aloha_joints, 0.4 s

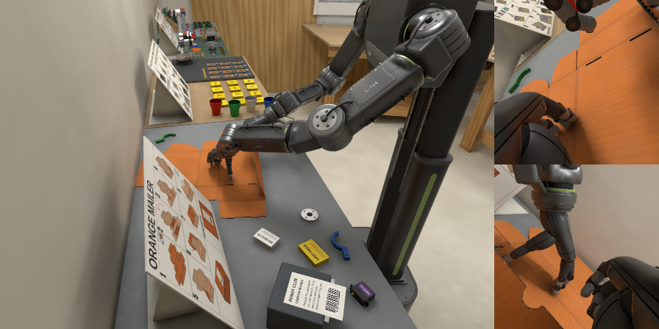R joints 16 19 -51 100 -14 -51 48, 506 -17 870, 34 9 -94, 90 26 35, 28, tips 11 12 90, 13 68 91, 5 37 62, -8 34 56, -18 32 50. L joints 48 16 -63 51 77 -43 -44, 587 62 814, 1 0 -100, -49 87 -1, 81, tips 13 10 103, 18 -89 104, 6 -88 105, -11 -90 102, -24 -88 86. Torso joints 820. Base. Camera 496 975 1463, 1 -82 -57, -100 -1 -1
[0.831, 0.288, -1.097, 0.890, 1.342, -0.755, -0.776, 1.00, 0.013, 0.010, 0.103, 0.018, -0.089, 0.104, 0.006, -0.088, 0.105, -0.011, -0.090, 0.102, -0.024, -0.088, 0.086, 0.288, 0.336, -0.883, 1.743, -0.243, -0.883, 0.836, 0.34, 0.011, 0.012, 0.090, 0.013, 0.068, 0.091, 0.005, 0.037, 0.062, -0.008, 0.034, 0.056, -0.018, 0.032, 0.050, 0.820, 0.000, 0.000, 0.000]

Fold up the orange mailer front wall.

[0.844, 0.248, -1.109, 0.807, 1.339, -0.768, -0.791, 1.00, 0.014, 0.011, 0.103, 0.018, -0.089, 0.104, 0.000, -0.087, 0.108, -0.011, -0.090, 0.102, -0.024, -0.088, 0.086, 0.249, 0.389, -0.896, 1.962, -0.234, -1.041, 0.823, 0.37, 0.013, 0.009, 0.090, 0.013, 0.068, 0.091, 0.006, 0.037, 0.063, -0.009, 0.034, 0.055, -0.018, 0.032, 0.050, 0.820, 0.000, 0.000, 0.000]
